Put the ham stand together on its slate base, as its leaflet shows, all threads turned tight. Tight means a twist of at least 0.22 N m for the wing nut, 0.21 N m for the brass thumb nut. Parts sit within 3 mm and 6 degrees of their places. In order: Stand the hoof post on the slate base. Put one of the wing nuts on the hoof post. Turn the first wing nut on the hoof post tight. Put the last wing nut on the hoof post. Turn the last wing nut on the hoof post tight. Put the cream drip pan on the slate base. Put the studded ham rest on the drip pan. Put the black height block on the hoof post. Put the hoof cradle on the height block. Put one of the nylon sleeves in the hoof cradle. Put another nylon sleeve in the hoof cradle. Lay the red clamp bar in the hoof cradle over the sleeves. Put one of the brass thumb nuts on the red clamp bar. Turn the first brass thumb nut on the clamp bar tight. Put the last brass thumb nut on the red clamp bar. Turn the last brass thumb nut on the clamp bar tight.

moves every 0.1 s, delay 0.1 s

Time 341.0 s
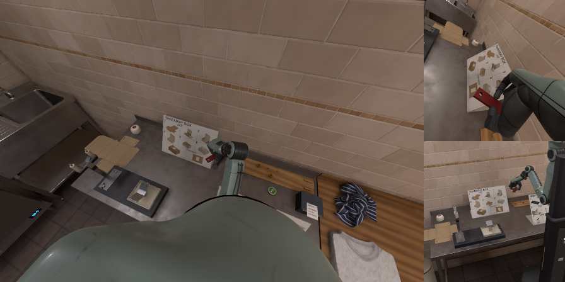C553 R502673352500600507446494584011t523534629i524575631m508554576r487551568e508666256 E524553

R445493502501493502500
R445493501501493502500
R445494500500493502500
R445494500500493501500
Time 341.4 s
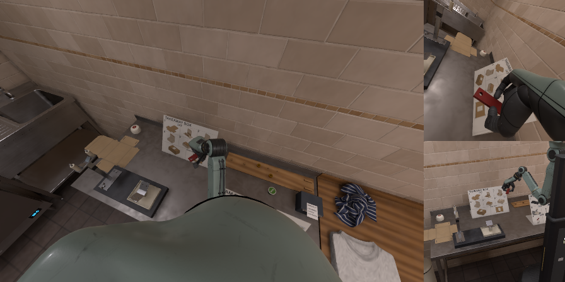C553 R478670353498600508437492578011t523534629i524575631m508554576r487551568e504665258 E524553

R445494500500493501500
R444494499500493502500
R445494499500494502500
R444493498499494501500
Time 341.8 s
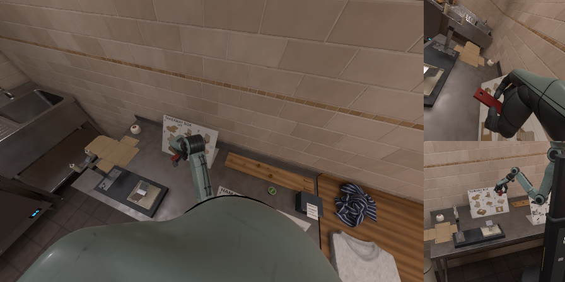C553 R454667352497600507430493571011t523534629i524575631m508554576r487551568e499664264 E524553

R444493497499493501500
R445493498499493501500
R445493498499494501500
R444493498499494501500
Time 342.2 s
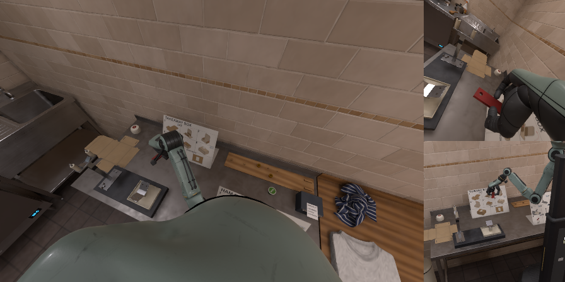C553 R430665351496600505423494564011t523534629i524575631m508554576r487551568e490661272 E524553

R444493498498494501500
R445493498498494500500
R445492498499494500500
R444492499499494501500
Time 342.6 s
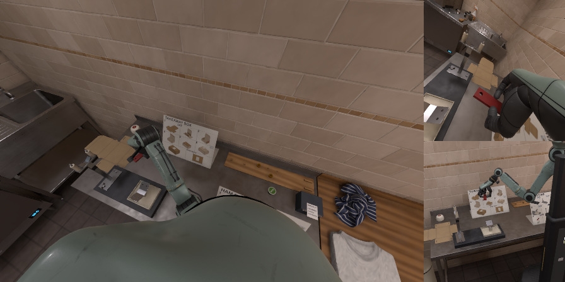C553 R405662350497600502418496557011t523534629i524575631m508554576r487551568e477655280 E524553

R444492499499495501500
R445491498499495500500
R445491498499495500500
R445491498499495501500
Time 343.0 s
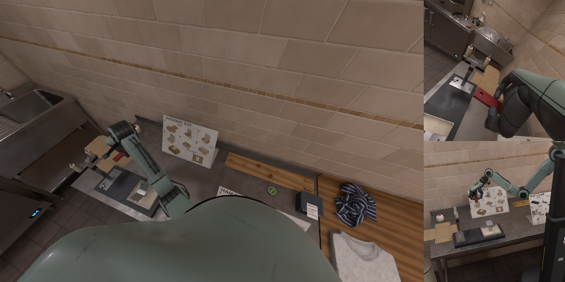C553 R381659349498600499413498550011t523534629i524575631m508554576r487551568e462646286 E524553

R445491498500495501500
R445490496500495501500
R445490494500495501500
R446490492501495501500
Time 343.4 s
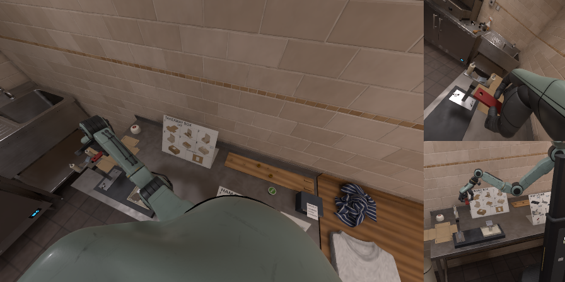C553 R357655348498600497410500543011t523534629i524575631m508554576r487551568e447633290 E524553

R449489491501495501500
R453489490501496501500
R465495492501497502500
R480503494
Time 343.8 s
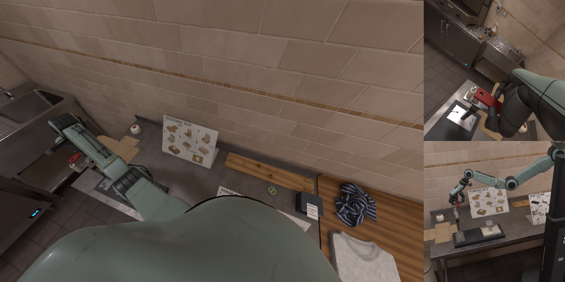C553 R334651344499600497407501536011t523534629i524575631m508554576r487551568e433617292 E524553

R492505498
hold
hold
hold
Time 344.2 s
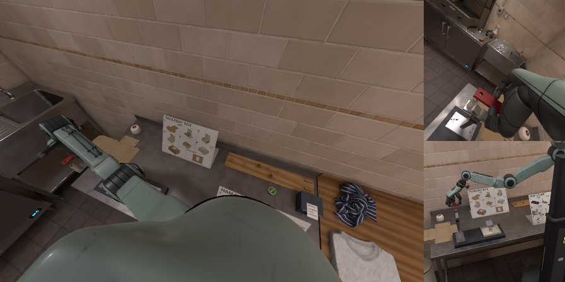C553 R329652342498600498406499535011t523534629i524575631m508554576r487552568e430613291 E524553

hold
R500501500500499501500
R501502500501498502500
R501503500501498503500
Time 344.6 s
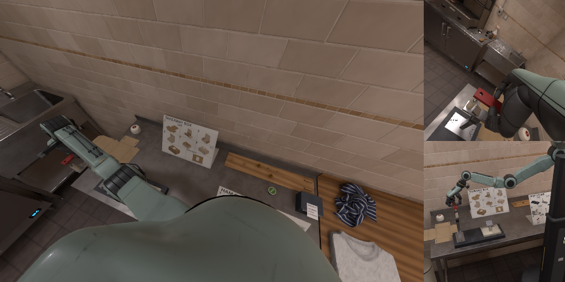C553 R329652342497600498406498534011t523534629i524575631m508554576r487552568e431614291 E524553

R501504500500498503500
R501503500500498502500
R500504500
R500504500
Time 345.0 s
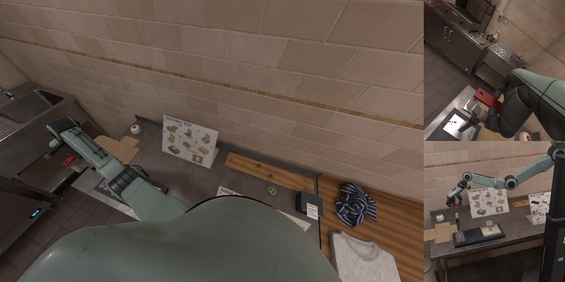C553 R329654342494600499405494531011t523534629i524575631m508554576r487552568e432617291 E524553

R500505499
R501505499
R501505500
R500505500
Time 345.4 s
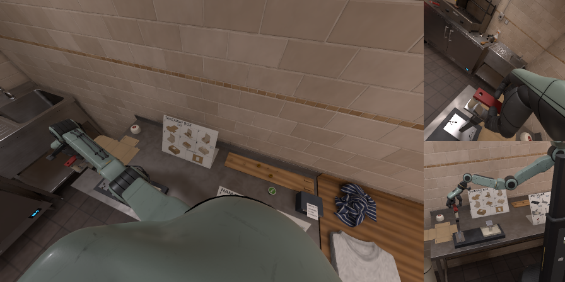C553 R329656342494600498405494531011t523534629i524575631m508554576r487552568e433617291 E524553

R500505500
R500505500
R501505500
R501505500
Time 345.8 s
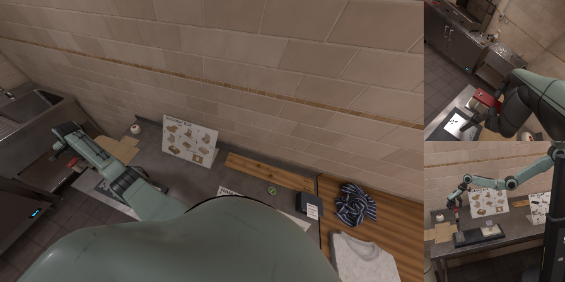C553 R329659342493600499405494531011t523534629i524575631m508554576r487552568e433618291 E524553

R501506500
R500507500
R499500501500500500500
R500500500
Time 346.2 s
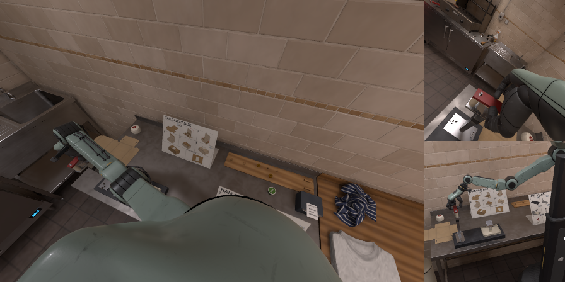C553 R328659343493600499405494531011t523534629i524576631m508554576r487552568e432618291 E524553

hold
hold
hold
hold
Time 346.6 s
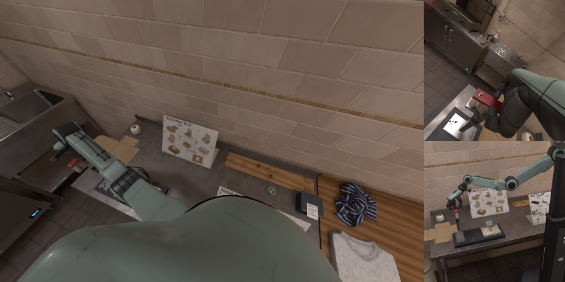C553 R329659342493600499405494531011t523534629i524576631m508554576r487552568e433618291 E524553

hold
R500500501499500500500
R501499501497500501500
R501499501495500502500
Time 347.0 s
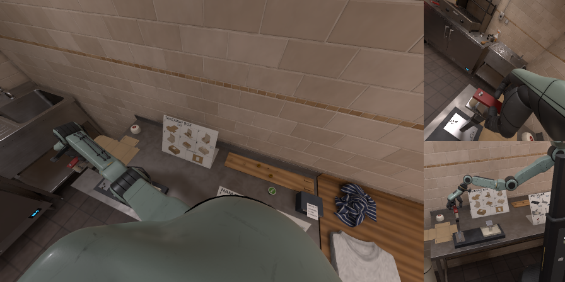C553 R329660342493600498405494531011t523534629i524575631m508554576r487552568e433618291 E524553

R501500501494500502500
R500501500496500502500
R500502500
R500502500
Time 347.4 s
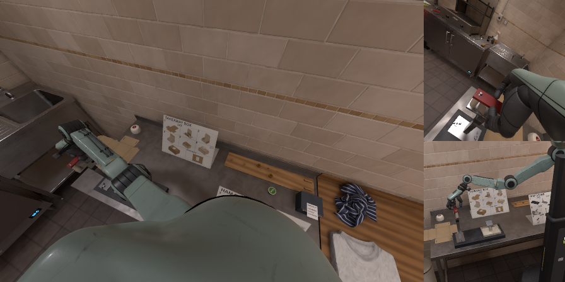C553 R329660342490599491405494532011t523534629i524575631m508554576r487552568e434617293 E524553

R500501499
R501502499
Rt500515492i502485494
hold
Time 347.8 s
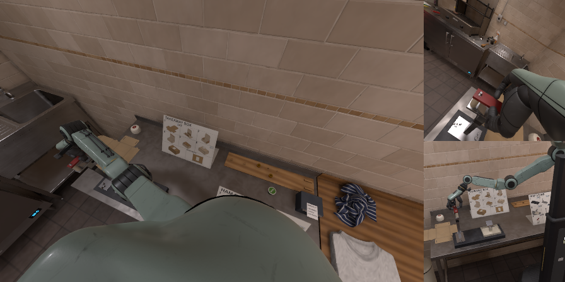C553 R329660342490599491405493532011t523534629i524576631m508554576r487552568e434617293 E524553

R500502500
R500502500
hold
R500500500500500500500
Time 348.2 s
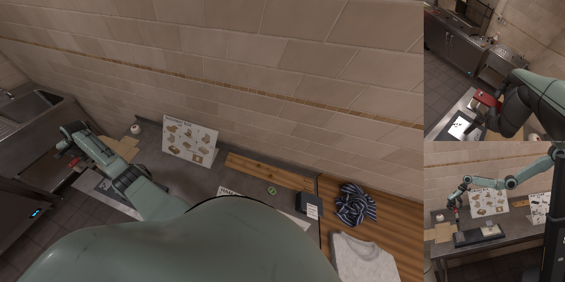C553 R328660343490599491405493532011t522534629i524576632m508554576r487552568e434617293 E524553

hold
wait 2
R500500500
hold
hold
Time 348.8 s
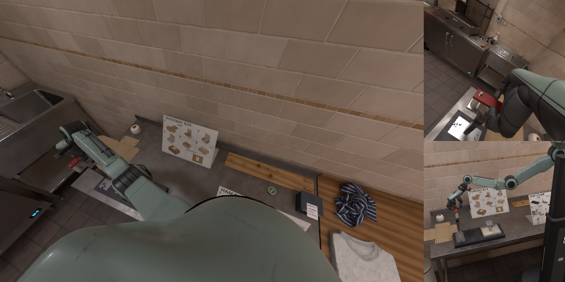C553 R329660342490599491405493532011t522535629i523576632m508554576r487552568e434617293 E524553

hold
Rt501511495i502489495
R500501500t500503499i500497499
R500502500t500499500i500501500
R500502500499500499500
Rt500499500i500502500
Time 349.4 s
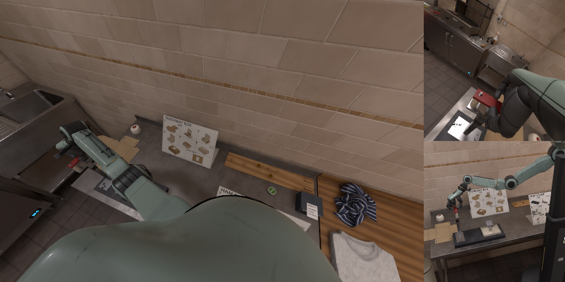C553 R328660342490599491405493532012t522534629i523576632m508554576r487552568e434617293 E524553

Rt500498500
Rt500496500i499504500
Rt500492499i499509499m500499504r500498504
Rt500490500i499510499m500500507r500499506
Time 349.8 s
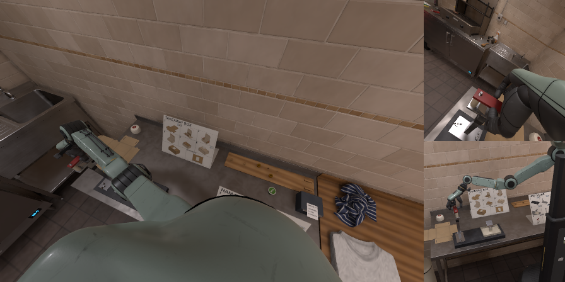C553 R329661342490599490405494532017t522531629i523579632m508554576r487551568e434617293 E524553

Rt500495500m500500507r500499506
Rt500499500i500502499m500500507r500499507
Rt500502500m500499506r500499506
Rm500499505r500499505
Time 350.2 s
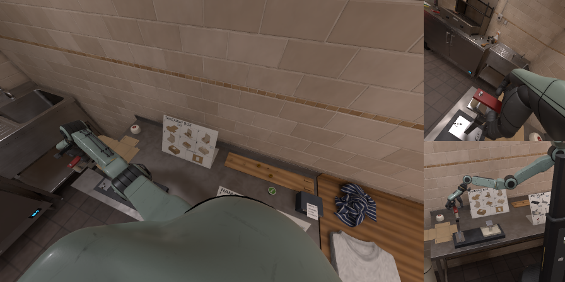C553 R329661342490599490405494532027t522524629i522588630m508553585r487549576e434617293 E524553

Rt500501500m500500503
R501498500
R501490500
R500482500
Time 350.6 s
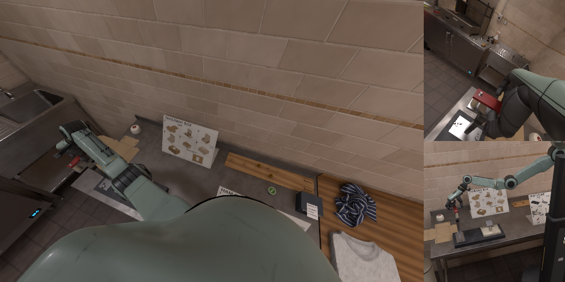C553 R329660342490599490405494532025t522525629i522587630m508553589r487549579e434617293 E524553

R499479500501500501500
R499483500
R500490500
hold
